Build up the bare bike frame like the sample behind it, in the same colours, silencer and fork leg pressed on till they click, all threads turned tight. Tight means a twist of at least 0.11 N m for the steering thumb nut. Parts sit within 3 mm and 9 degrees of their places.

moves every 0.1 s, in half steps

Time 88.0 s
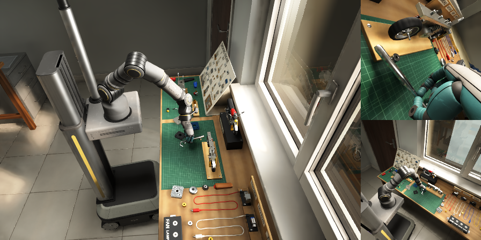C544 R497740463477597494535502406000t515531590i516545592m506538554e448634476

R448520457482578488500t501505498i501495497
R454526465483570490500t501504498i501496497
R465532476483556492500t500502499i500498498
R476534484487542495500m500500502
R488524492492524497500
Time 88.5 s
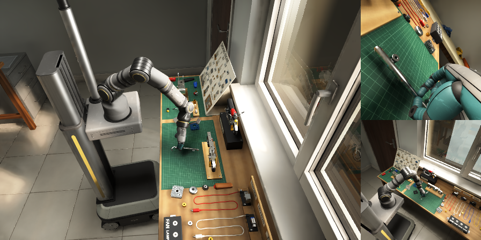C544 R487747456481598492484489402000t515531590i516545592m506537554e453639475

R494512496m500500503
hold
R500500500
R502500499500500500500
hold
R500500500502500499500
R500504500509498496500
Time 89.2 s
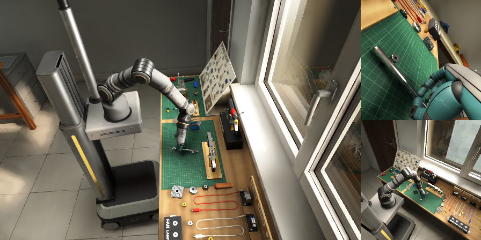C544 R487748456481598492481488403000t515531590i516545591m506537556e454641475

R500510500518498492500
R499514498523496488500e477490473
R499514498523496488500
R501510497519496489500
R501508497515498494500
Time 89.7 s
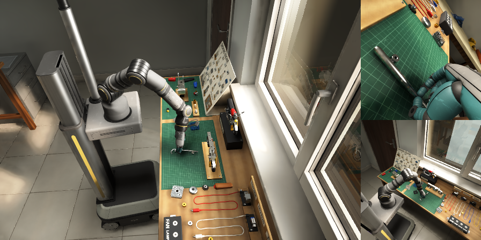C544 R487750456488599505483503401000t515531590i516545591m506537556e450639471

hold
hold
hold
hold
Rt500501500i500499500
Rt500499500i500501500
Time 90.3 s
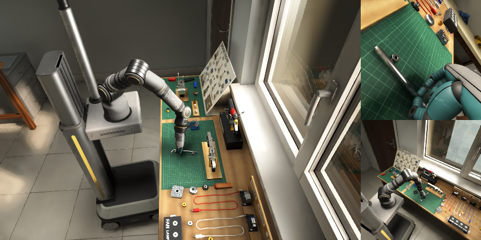C544 R487751456489599509484507402000t515531590i516545592m506537556e449639470

Rt500498500
Rt500498500i500502500
Rt500497500i500503500
Rt500494500i499507500m500500501
Rt500491501i499510500m500499503
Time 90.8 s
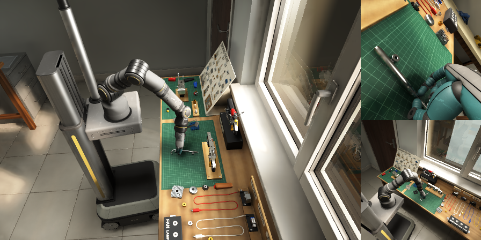C544 R487751456489599509484507402002t515528591i516548592m506537556e449639470

Rt500494501m500499504
Rt499497500i499505500m500500504
Rm500500504
hold
R500498500
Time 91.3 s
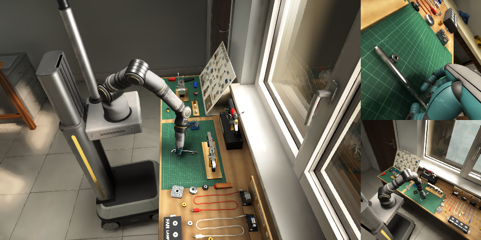C544 R487751456489599509484507402013t514522591i514557592m506537562e449639470

R500484500
R502472499501498502500
R504466498506492508500
R505470498513484519500
R509474496523472532500
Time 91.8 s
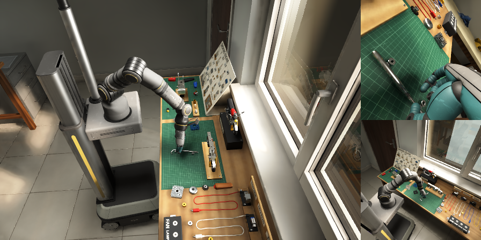C544 R487746456485598511487509401013t514522591i514557592m506537562e447636470

R513474494532462538500
R515474495542452545500
R515472495551446545500e498534455
R515474495556442543500e499542452
R515474495560438537500e500546454
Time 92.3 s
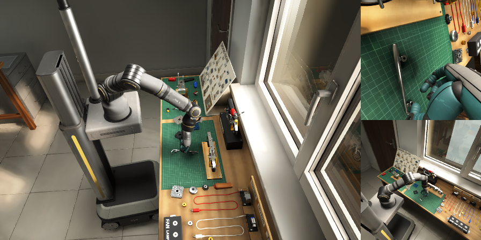C544 R489740456449582527513539409013t514522591i514557592m506537562e446641462

R514476498562436532500e502546460
R514478498565436524500
R513482499566436517500
R513486499568436511500
R512488501567434503500
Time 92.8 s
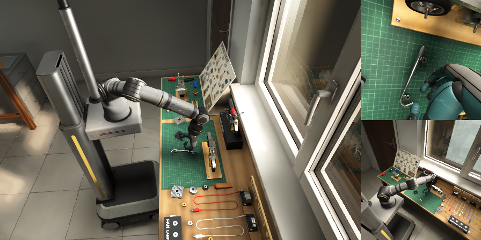C544 R491735455423556530538578450013t514522591i514557592m506537562e446651454

R512490501566434497500
R510492502565434489500e494548472
R510494502565434484500
R507496501564436476500
R507498501563436470500
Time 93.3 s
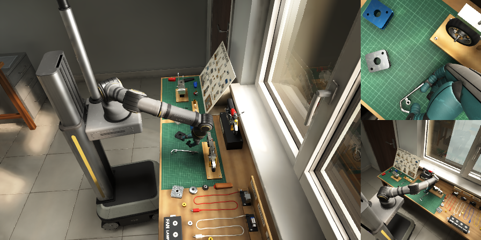C544 R493733455416552515554583514013t514522591i514557592m506537562e445661449

R507500501560438463500
R507502501556438458500
R505504502551440451500
R503506501548440446500e463538466
R502510499544442441500
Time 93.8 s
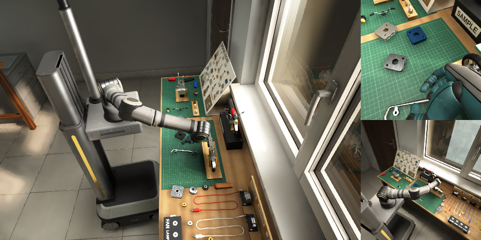C544 R495734455432573504555548568013t514522591i514557592m506537562e439668443

R501512497542444436500
R501514497536446434500
R499514498532448429500
R498518501526452430500
R498518501520458432500
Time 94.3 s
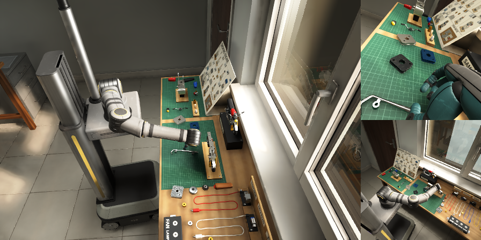C544 R496738455473596507534503594013t514522591i514557592m506537562e428676436

R497518499514466442500e443542484
R497516499510476454500e456542489
R498510501505486472500
hold
hold
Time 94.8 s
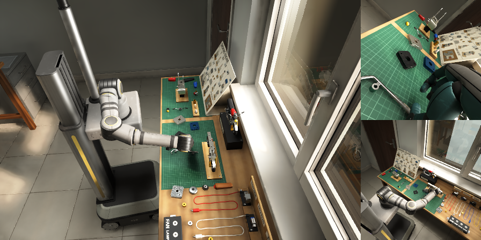C544 R497741455502599512516488598013t514522591i514557592m506537562e419683434

hold
R500500500
hold
R500506500t500501500i500499500
R501514502t501504499i501497499m500500499
R501526502t500501500i500499500m499500500
R501534502500502500500t500503499i500497499m500500499
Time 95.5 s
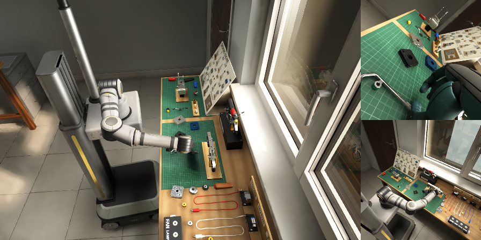C544 R497744455502599512516488598010t514524590i515555591m505537562e419684434

R501538502t500501500i500499500m500500501
R501536502i500498500m500500501
R501532502t501503499i501496499m500500499
R501526502t500499500i500500501m499500500
R501518502m500500501
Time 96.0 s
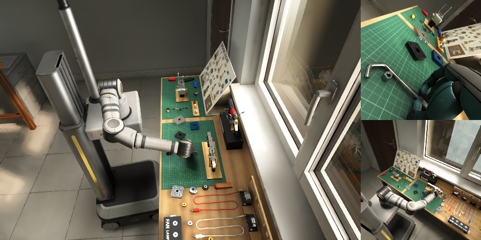C544 R497751455502599512517488598007t514526590i515553591m505536562e420687435

Ri499502501m500500501
hold
hold
Rt501503501i501495500
hold
Ri501495500
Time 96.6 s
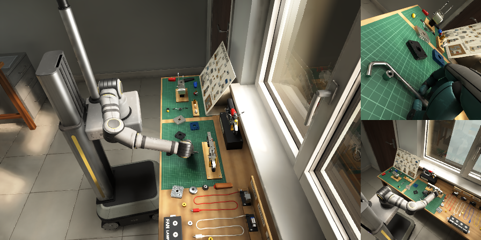C544 R497751455502599512517488598004t515527590i515550592m505536563e420687435

Rt500502501i500494500
Rt500502501i500495500
Rt500499501i501494500
Rt500499500i500498499
Rt501501498i501497497m500500498
Rt501504498i501496496m500500497
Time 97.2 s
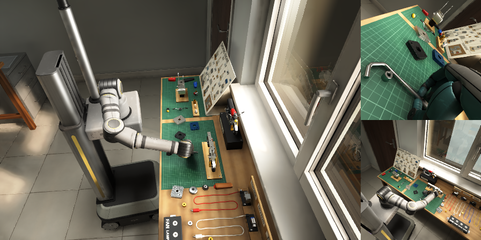C544 R497752455502599512517488598001t515528589i516546591m505536562e420687435

hold
Rt501505499i501495498m500500497
Rm500500497
hold
Rt500505499i500494498m500500497
hold
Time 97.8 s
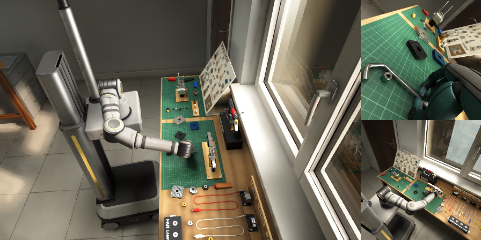C544 R497752455502599512517488598000t515529589i516546591m505537557e420687435

hold
R502488499t501506498m500500498
R502474499501500502500
R502462499508504509500
R504460498517510519500m500501498
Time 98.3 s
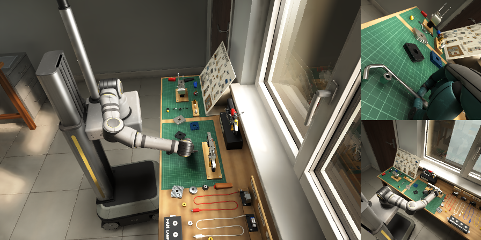C544 R497748455501599513517487598000t515529590i516545592m505537554e420686435

R505462496527518532500
R506462493533526545500
R508464492537532558500
R509468492539536568500e558520527
R509472492537540573500e559526529
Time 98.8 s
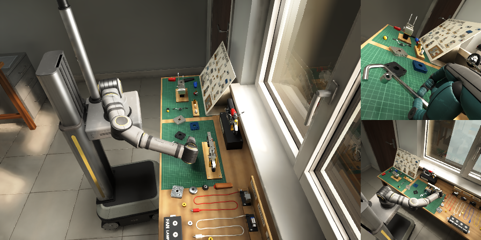C544 R497740454474589538542475587000t515529590i516545592m505538553e430687438

R509476492533542575500
R508480492529544577500
R507486490526544578500
R505488491523546577500
R505490491519546579500
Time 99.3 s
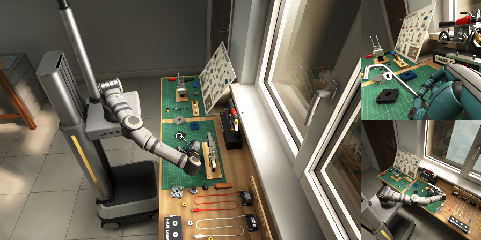C544 R498735453450554568577493563000t515529590i516545592m505538553e438691443

R506494493517548578500
R506498493516550576500
R504500494515552574500
R503500492513554575500
R504502494513556575500e436482469
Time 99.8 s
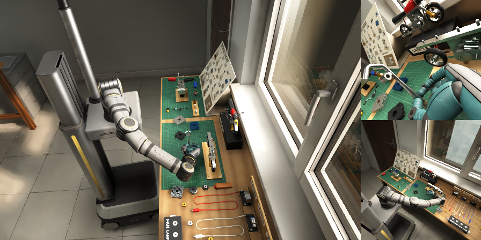C544 R499733452459517590588535533000t515529590i516545592m505538553e432691439

R504504494512558573500
R502506495511560569500
R503506497510562568500
R503508497511566565500
R505508498510568563500
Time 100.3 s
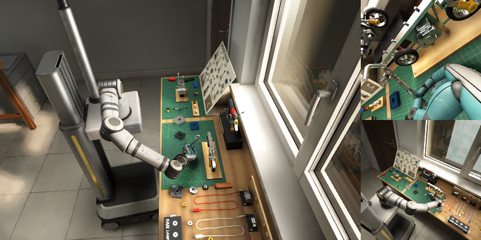C544 R501733452500497600566575503000t515529590i516545592m505538553e417683434

R506510499511572561500
R507510501512574558500e446434497
R510512502513576553500e460434502
R514514502515578548500
R519514503515580544500
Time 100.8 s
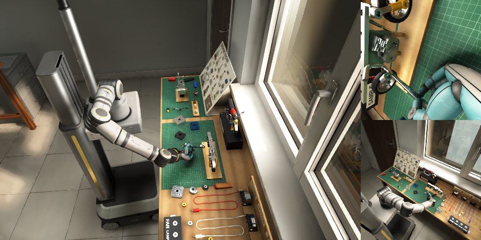C544 R505736451553498585525596486000t515529590i516545592m505538553e407669433

R520516506516582541500
R525514507516584537500
R528514509516584532500
R536514508516582526500
R542512510516576521500
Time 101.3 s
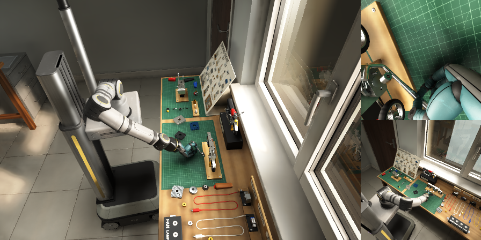C544 R511739451592510539492599494000t515529590i516545592m505538553e411656437

R548510510513562514500
R547506508510544509500
R533502505506526504500
hold
hold
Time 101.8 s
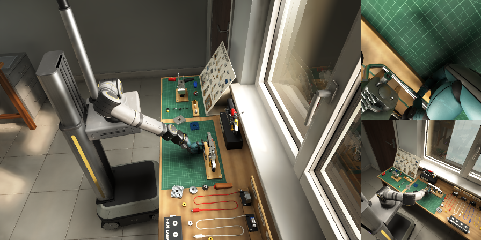C544 R519741451598515509485599505000t515529590i516545592m505538553e420655439

R503500501
hold
hold
R504500500497504497500
R508500499496508495500
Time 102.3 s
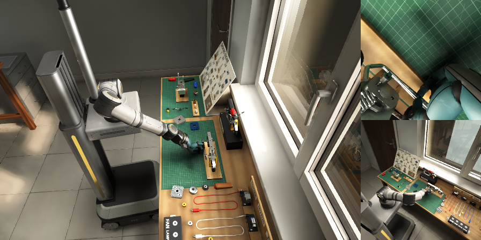C544 R520741452599514509485599504000t515529590i516545592m505538553e420655439

R509500500496508495500
R509500500
R507500501499502498500
hold
R504498500
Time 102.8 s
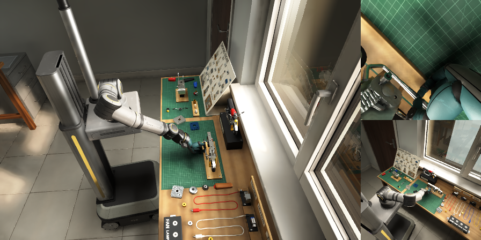C544 R521741451599512505488599503000t515529590i516545592m505538553e420658437

R504498500
hold
R503500501503500501500
R503500501500500500500
R504500500498500501500
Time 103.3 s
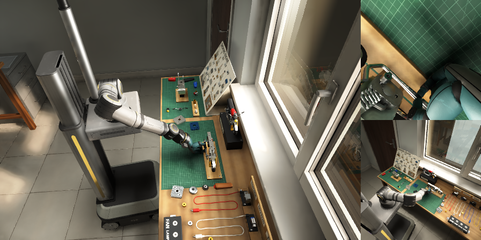C544 R522741451599512505488599504000t515529590i516545592m505538553e421658438

hold
R506500499500500500500
R507500501
R507500501
hold
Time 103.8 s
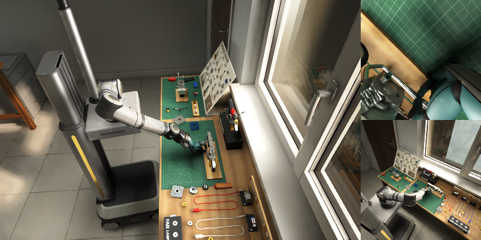C544 R523741451599512505488599503000t515529590i516545592m505538553e422658438

R505500502
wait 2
R503500501
R501500502502500499500
R501502502504500500500
R501502502506500499500
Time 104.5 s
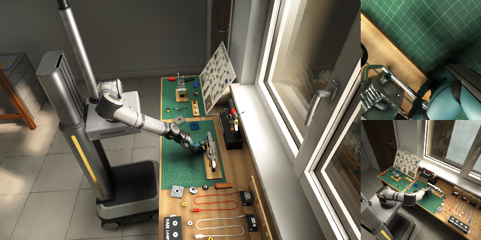C544 R523741451599512505487599505000t515529590i516545592m505538553e422658438

R503502501509500500500
R503502503509500500500
R503504503509500500500
R503504503507500501500
R503504503508500499500
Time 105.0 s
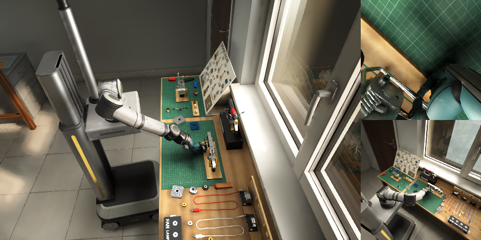C544 R523741451599513505487599510000t514528590i516544592m505538553e422658438

R503504503506500499500
R505502502499500498500
R505500502493500499500
R505500502490500498500
hold
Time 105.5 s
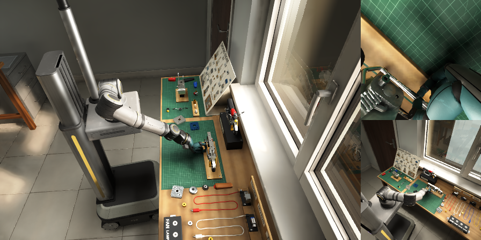C544 R523741452599513505487599508000t515528590i516544592m505538553e422658438

R504500500497500499500
hold
hold
Rt502505498i501497497
Rt500502499i500499499
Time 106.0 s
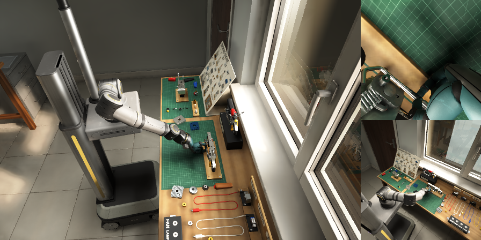C544 R523741452599513505487599508000t515528590i516545592m505538553e422657438

Rt500499500i500501500
R504502500t500498500i500501500
Rt500498500i500502500
Rt500497500i500503500
Rt500495500i499507500m500500502
Rt500497501i499510500m500499505
Rt500500501i499511500m500500505
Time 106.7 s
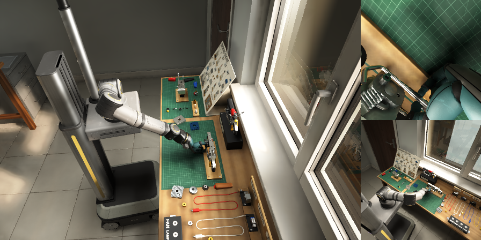C544 R523740451599513505487599508007t515523590i516547591m505537554e422657438

Rt500503500i499511500m500500505
Ri499511501m500500502
R494508501t500501500m500500502
R486508502i498511502m500500502
R483502505500500500500
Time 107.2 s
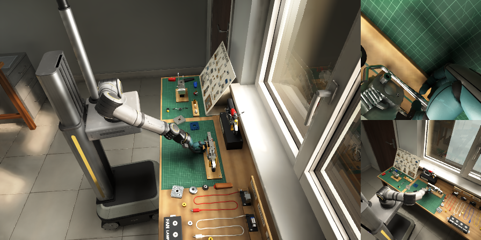C544 R522740451599513505486599508007t515526590i515552590m505537559e421656438

R483494512497502503500i498509502m500500502
R483484521492504508500i499507502m500500502
R484472529490504511500
R488464533488504512500i500497501
R491464534489504514500i501494500
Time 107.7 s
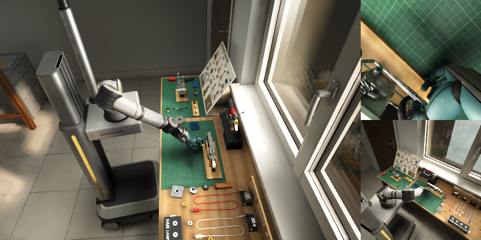C544 R518737456598519502481598503011t515525591i514560592m505537562e423647443

R491468530490504513500i501493499
R493474525494504511500
R496484517496502506500
R500492509
hold
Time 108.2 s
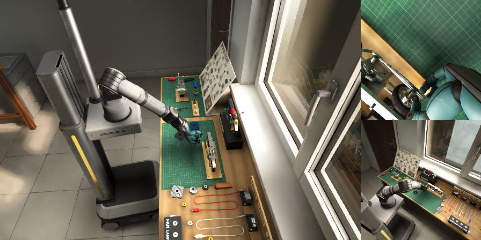C544 R517732460597525499474597499008t515525591i515554592m505537562e427637452

hold
R500500500
Ri502494502
Ri503494504
hold
Ri501500504
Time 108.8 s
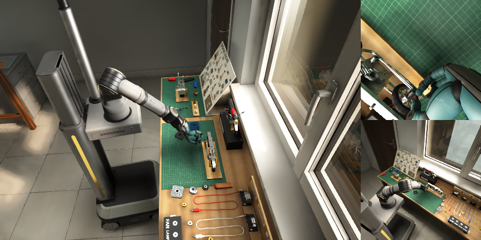C544 R517732460597525499475597499005t515525591i517549595m505537562e427637452

Ri500503505
Ri500505505
Ri500505505
Ri500506504
Ri500506504
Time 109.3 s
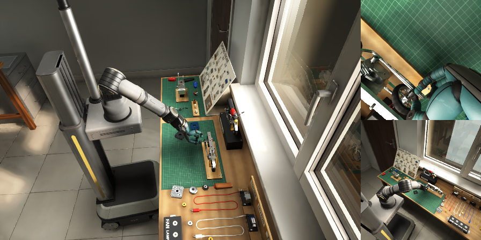C544 R517732460597525499475597499009t515525591i517556603m505537562e427637452

Ri500506503
hold
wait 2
R504496500
R509494500
R511494500
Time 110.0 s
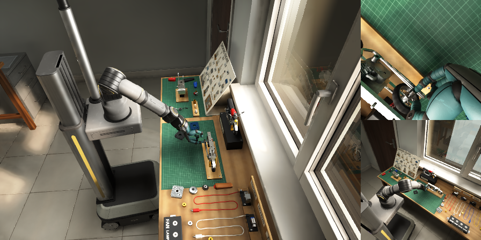C544 R517731460597525499475597499011t515525591i517561605m505537562e427636453

R512498501
R513498501
R519498503
R523496503
R529498502500500500500i501500500
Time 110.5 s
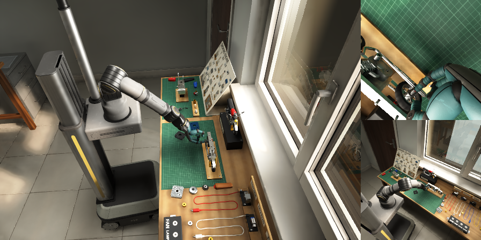C544 R518731460596526499474596499012t515525591i518562605m505537562e429635455

R532498503i501499501
R536498502i501497501
R536498502i500496501
Ri500494501
R527500501i499493501
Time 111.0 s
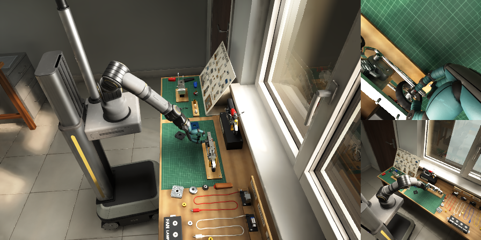C544 R519731461596528498472596499012t515525591i518563605m505537562e432633458

R518502501i499492501
R509504500i499491501
R500502500i499491500
R496502500i500493499
R492500501i500498498
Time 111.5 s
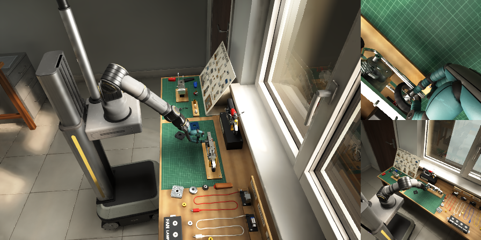C544 R518731460596527499473596498010t515525591i517558607m505537562e429635455

Ri501507498
R493498499i501508498
Ri500505500
R500500500
Ri500499501
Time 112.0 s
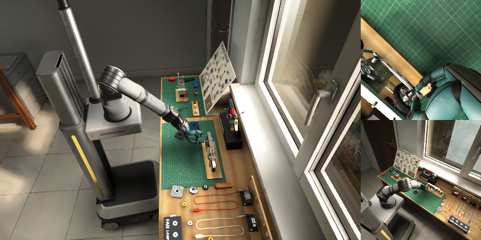C544 R517731460597526499474597499012t515525591i518562605m505537562e427636453

Ri497510498
R501506497498502501500i495510488
R501510493497504499500i496505486
R502516490497506499500i498499489
R503520488498508496500i500493495
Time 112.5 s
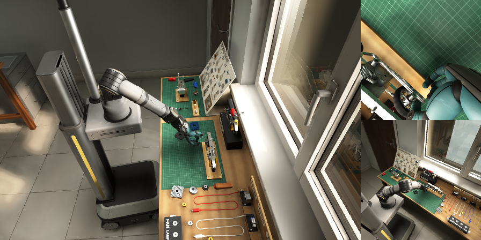C544 R517733459597525496475597498015t515525591i514567592m505537562e427637452

R504526485498512496500i501491499
R507532482498514496500i501488500
R508534479497516497500t500500499i500499499
R511534480497514497500t501510495i501492496m500500498
R519524487497510497500t500499500i500496500m500500501
